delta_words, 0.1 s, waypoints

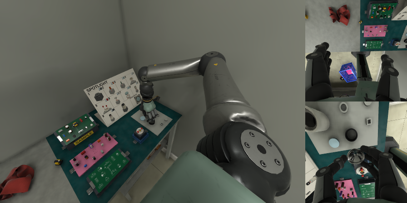R -27 567 498, 2 100 -1, 71 -2 -71, 44, tips 0 -32 145, 23 19 147, 0 29 146, -23 18 146. L -481 175 158, 0 100 0, 72 0 69, 126, tips 0 76 145, 23 -74 147, 0 -74 147, -23 -74 147. Base. Head -44 41. Camera 678, 0 65 76, 100 0 0

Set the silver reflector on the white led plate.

R left 40 up 20 near 50 tipnear 1 close 3t500501500i500498499m500499500r500499500 L right 0 tipaway 0 B501501500 E503500
